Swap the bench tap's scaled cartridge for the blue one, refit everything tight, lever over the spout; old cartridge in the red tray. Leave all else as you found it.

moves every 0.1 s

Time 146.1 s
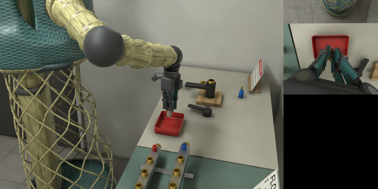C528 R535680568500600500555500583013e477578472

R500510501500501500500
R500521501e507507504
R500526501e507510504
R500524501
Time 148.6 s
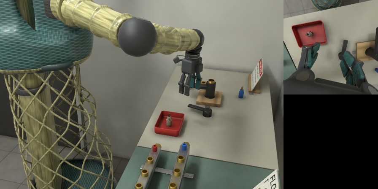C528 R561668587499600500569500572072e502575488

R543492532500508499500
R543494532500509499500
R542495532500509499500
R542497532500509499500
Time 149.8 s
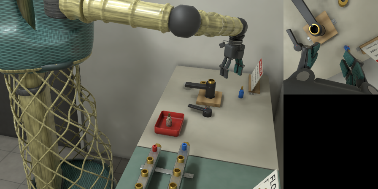C528 R617668629499600500592501540072e542579539

R540517529500507499500
R536524526500507499500
R530528522500506498500
R520527513499504498500
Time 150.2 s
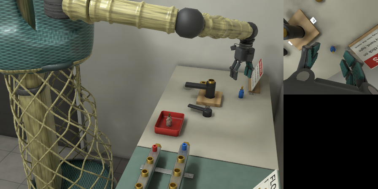C528 R632677640499600501595501530072e548587560

R510522505
R503513500
hold
hold
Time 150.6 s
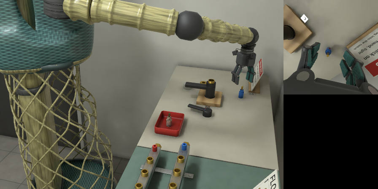C528 R635683642500600500596501529072e549590565

hold
hold
R500504496500503500478
R500508492501507500500
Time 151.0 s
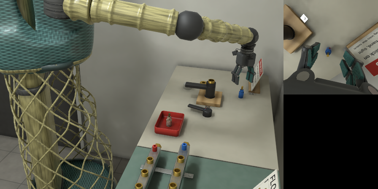C528 R635684642500600500596500528072e549591565

R500511490501509500500
R500512490500510500500
R500514493500508500500
R499515497500504499500
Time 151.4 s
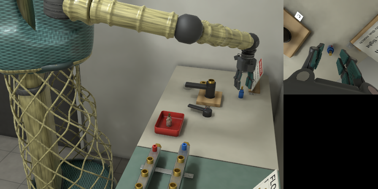C528 R635690637500600501599500514050e548593563

R499514500
R499512500
R500507500
hold
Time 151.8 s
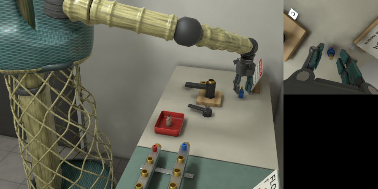C528 R635695637500600500599500513050e548596563

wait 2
R500500500500500500460
R500500500500500500460
R499500501500500500460
hold
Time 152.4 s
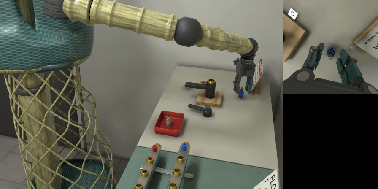C528 R635695637500600500599499513050e548596564

R500499500
R500499500500500500460
R500499500500500500468
hold
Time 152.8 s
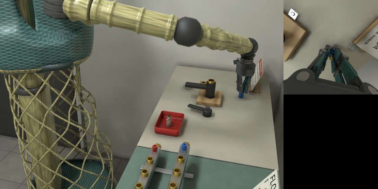C528 R635695637500600500599499513016e548596563

hold
hold
R499490500500499500500
R497479500500496500500
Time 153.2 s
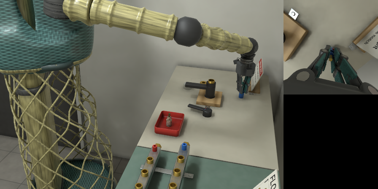C528 R635693637500600500599500514014e548595563

R489469499500488500500
R478465497499480501500
R470463496500474501500e494479468
R465465496500470501500e491481465
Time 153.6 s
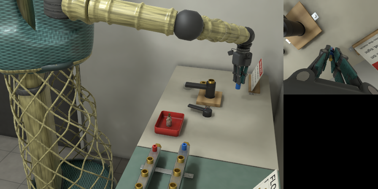C528 R627679636501600500592499540014e546586552

R462468495500467501500
R460470496500465501500
R458472495499466501500
R458475495499468501500
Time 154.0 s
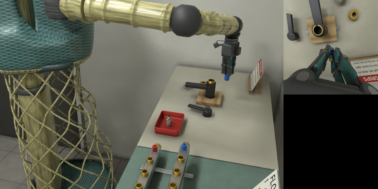C528 R610666634501600500561499579014e541577538

R459481495500472502500
R462488496500476502500e489494478
R472499497500483501500e493500486
R483509498500490501500e496505493
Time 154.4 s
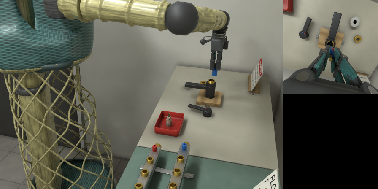C528 R595660632501600500532500595014e537574529

R492514500500495501500
R498511501
R499508500
hold
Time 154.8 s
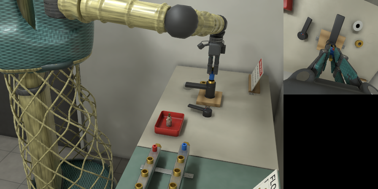C528 R592666632500600500526500596014e537576529

hold
hold
R500500501500499500500
R500500501500493500500
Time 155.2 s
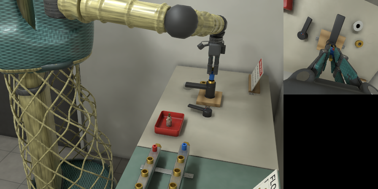C528 R592666632500600500524500597014e537576529

R500500501500486500500
R500500501500483500500
R500501501500484500500
R499503500500491500500
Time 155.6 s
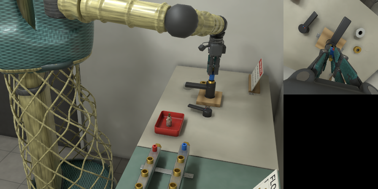C528 R592666632500600500504500600014e537576529

R499504500
R500505500
R500505501
R500506501
